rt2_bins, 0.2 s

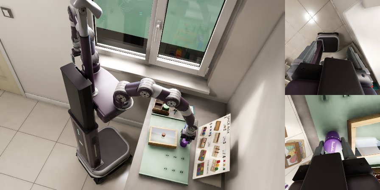R 331 -574 57, -1 0 -100, -65 76 0, 50. L 103 432 197, 0 0 -100, 98 -20 0, 94. Base. Camera -528 -895 1544, 46 43 -77, 76 -65 9

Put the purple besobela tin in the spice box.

0 129 128 135 128 128 128 145 128 128 128 128 128 128 0 128 128 128
